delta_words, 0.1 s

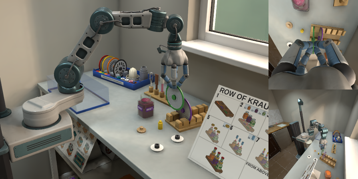R 169 502 1239, 4 100 -2, 98 -4 -17, 6, tips 0 -12 158, 14 0 158, 0 14 158, -13 0 157. Base. Camera 701, 0 39 92, 100 1 0

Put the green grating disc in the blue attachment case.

R left 17 up 23 away 20 tipnear 2 ccw 9 tipright 2 close 6t500508496i488500494m500489495r508500495 B500500500
